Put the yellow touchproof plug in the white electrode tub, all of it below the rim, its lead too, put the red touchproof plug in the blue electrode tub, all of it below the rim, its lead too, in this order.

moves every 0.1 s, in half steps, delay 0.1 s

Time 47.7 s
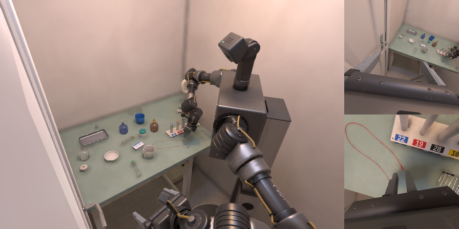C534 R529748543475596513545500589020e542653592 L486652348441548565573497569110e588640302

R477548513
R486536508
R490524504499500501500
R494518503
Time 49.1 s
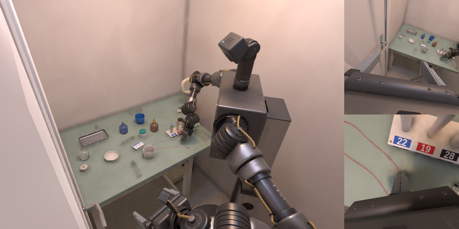C534 R524758545474596513544500590000e550658594 L486652348441548565573497569110e588640302

hold
hold
R503494497500500500520
R506488497
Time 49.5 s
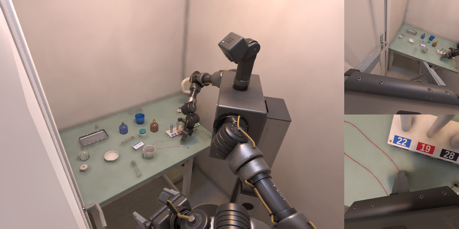C534 R524758545474596513544500590000e550659594 L486652348441548565573497569110e588640302

R504486496
R504490499
R503494497
hold
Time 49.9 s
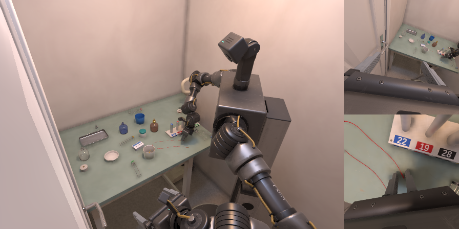C534 R525756544474596513544500590020e550658594 L486652348441548565573497569110e588640302

hold
hold
R497510503
R493518504
R494520505
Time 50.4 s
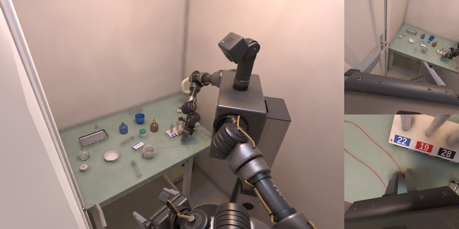C534 R525756544474596513544500590020e550658594 L486652348441548565573497569110e588640302

R494514503
hold
hold
R500502500500500500480
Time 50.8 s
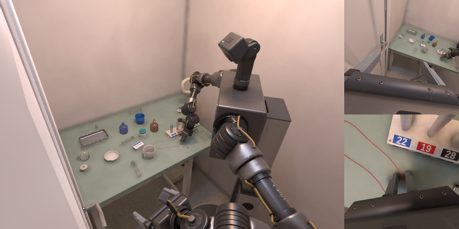C534 R524759545474596513544500590020e550659594 L486652348441548565573497569110e588640302

hold
hold
hold
hold
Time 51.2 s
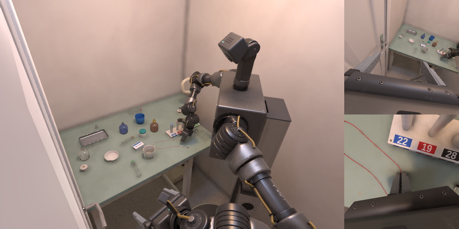C534 R524759545474596513544500590003e551659594 L486652347441548565573497569110e588640302

hold
R494492500
R490476498
R482450495499498501500e468466497
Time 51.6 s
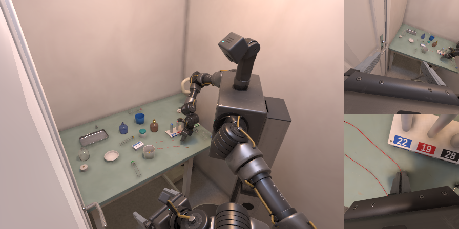C534 R524758545474596513544500590003e550659594 L486652348441548565573497569110e588640302

R475430493e452452496
R465412492500498500500
R461400493501498499500
R459394494501496499500
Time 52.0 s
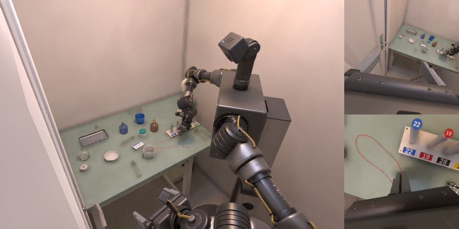C534 R518743543473595512543501590003e542650594 L486652348441548565573497569110e588640302

R459392494e430400478
R459392494501496499500e436382475
R461394493e449376471
R459392492e465372475
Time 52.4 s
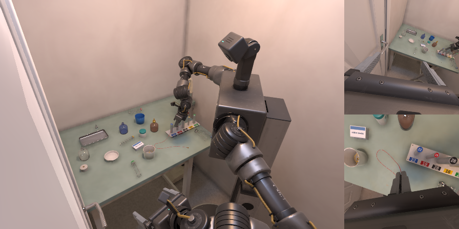C534 R510721542473595512540500592003e529631590 L486652348441548565573497569110e588640302

R459392492500498500500e484378480
R461392493500496500500e502390484
R461392493500496500500e511388482
R461396493500496500500e519386479
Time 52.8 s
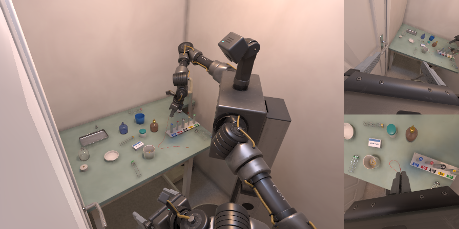C534 R502699541472595511539500592003e525607586 L486652348441548565573497569110e588640302

R461394493
R462392492500496500500
R466392493
R472392496500496500500
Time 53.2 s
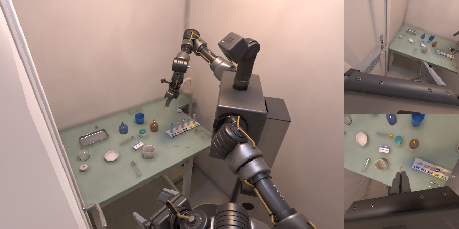C534 R495677539472595511536500593003e531586583 L486652348441548565573497569110e588640302

R479392498e543430487
R484390498501498499500e549420479
R489388497501498499500e555418474
R492388497500496500500e555430476
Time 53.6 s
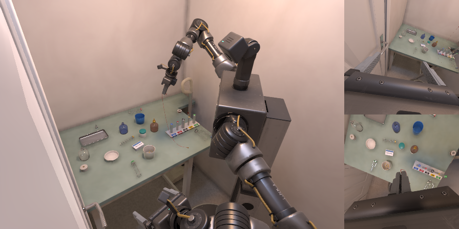C534 R490654538472595510535500594003e540571580 L486652348441548565573497569110e588640302

R490388498501496501500e552440479
R489388502e552436468
R486388508500498500500e548440463
R481386512501498501500e541450465
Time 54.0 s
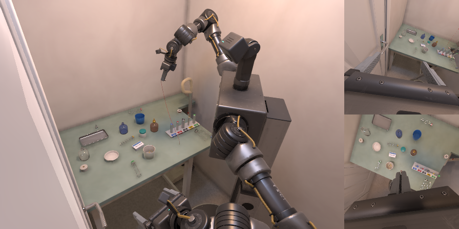C534 R488631538471595510532500595003e551558575 L486652348441548565573497569110e588640302

R478390518e529460467
R471392524503500503500e521464464
R466400531501502504500e518462455
R462420541503502506500e516466455
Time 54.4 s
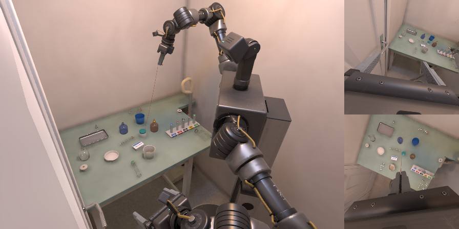C534 R484608542470595510532500595003e558549568 L486652348441548565573497569110e588640302

R462440550504504507500e504476466
R459466555504506507500e492492486
R455488564504508507500
R448500573504508507500
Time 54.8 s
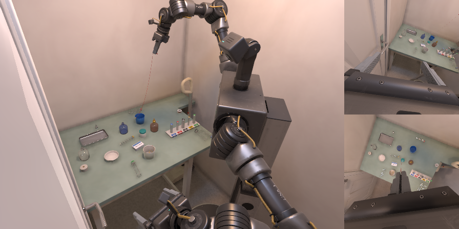C534 R476597551466593512535500594003e559544561 L486652347441548565573497569110e588640302

R445500579504508510500
R442500584504508510500
R441500586505510511500
R441500583507510510500
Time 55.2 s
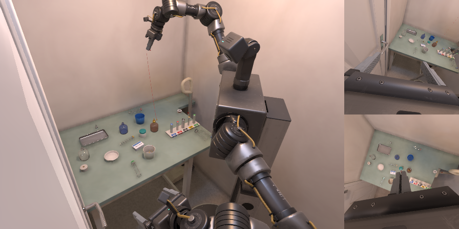C534 R464597568461591516540501592003e553547563 L486652348441548565573497569110e588640302

R444500580507510510500
R447504575505508509500
R451510568504508507500e457530504
R458518558504506507500e461536514
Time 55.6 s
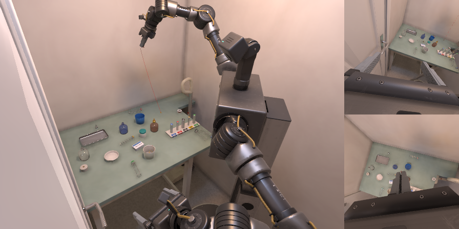C534 R453598584457588522545500589003e544551563 L486652348441548565573497569110e588640302

R464528553504506507500
R469538546503506506500
R475542540503506506500e478538526
R479542530e485536528
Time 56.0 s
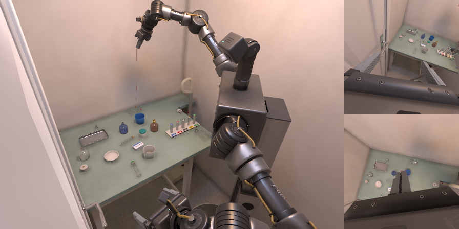C534 R446604594455585525549500587003e537558565 L486652348441548565573497569110e588640302

R484536524501502504500
R488526517
R494516511
R497506503
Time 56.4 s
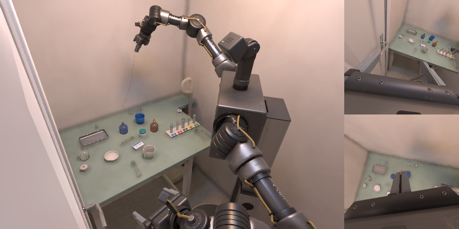C534 R442611598453584527550501586003e535564570 L486652348441548565573497569110e588640302

R500502500
hold
hold
hold
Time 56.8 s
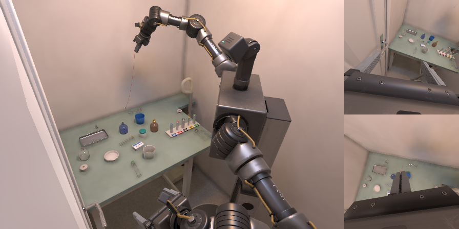C534 R442611599453584527550501586003e535564570 L486652348441548565573497569110e588640302

hold
hold
hold
hold
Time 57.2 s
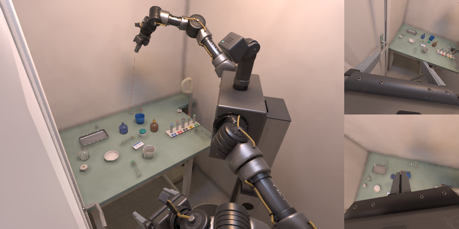C534 R442611599453584527550501586003e535564570 L486652348441548565573497569110e588640302

hold
hold
hold
hold
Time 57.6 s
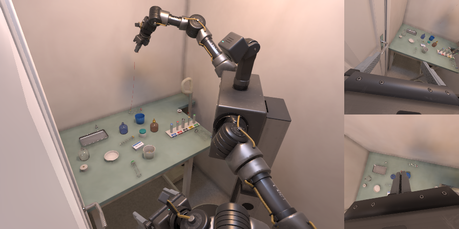C534 R442611599453584527550501586003e535564570 L486652348441548565573497569110e588640302

hold
hold
hold
hold
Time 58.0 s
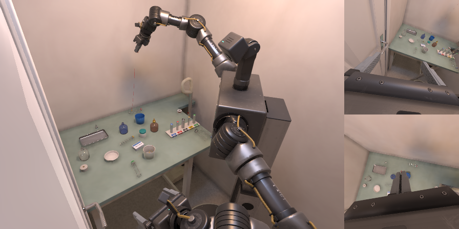C534 R442611599453584527550501586003e535564570 L486652348441548565573497569110e588640302

hold
hold
hold
hold
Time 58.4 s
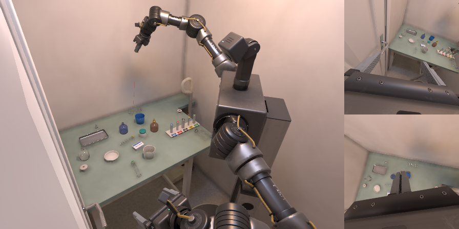C534 R442611599453584527550501586003e535564570 L486652348441548565573497569110e588640302

hold
hold
hold
hold
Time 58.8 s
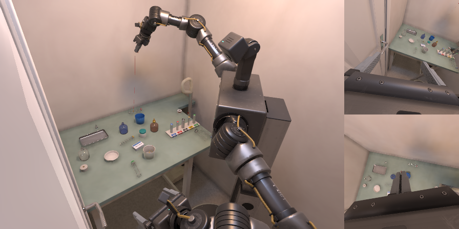C534 R442611599453584527550501586003e535564570 L486652348441548565573497569110e588640302

hold
hold
hold
hold
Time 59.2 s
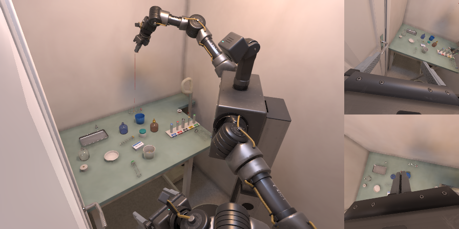C534 R442611599453584527550501586003e535564570 L486652348441548565573497569110e588640302

hold
hold
hold
hold
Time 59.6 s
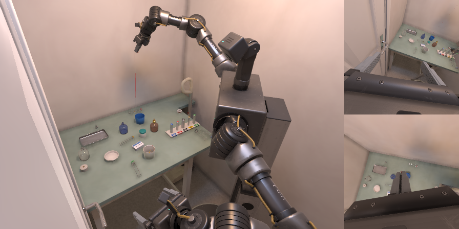C534 R442611599453584527550501586003e535564570 L486652348441548565573497569110e588640302

hold
hold
hold
hold
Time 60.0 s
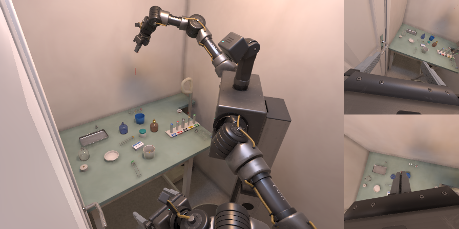C534 R442611599453584527550501586003e535564570 L486652348441548565573497569110e588640302

hold
hold
hold
hold
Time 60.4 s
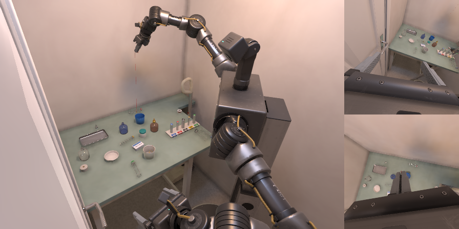C534 R442611599453584527550501586003e535564570 L486652348441548565573497569110e588640302

hold
hold
hold
hold
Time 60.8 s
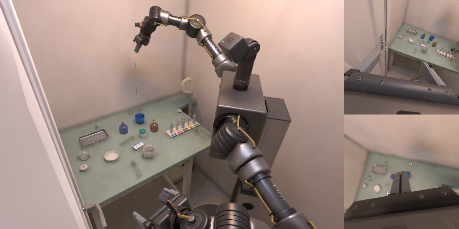C534 R442611599453584527550501586003e535564570 L486652348441548565573497569110e588640302

hold
hold
hold
hold
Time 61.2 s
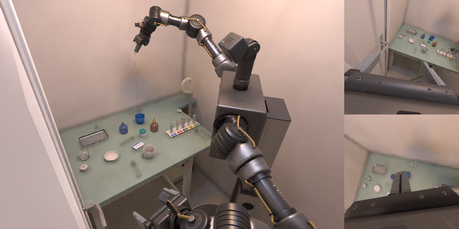C534 R442611599453584527550501586003e535564570 L486652348441548565573497569110e588640302

hold
hold
hold
hold
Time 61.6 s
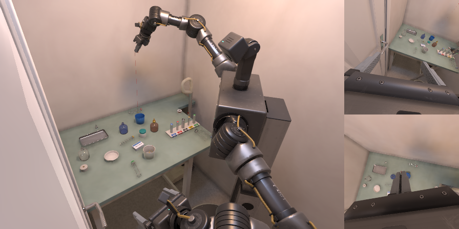C534 R442611599453584527550501586003e535564570 L486652348441548565573497569110e588640302

hold
hold
hold
R501510499501502499500
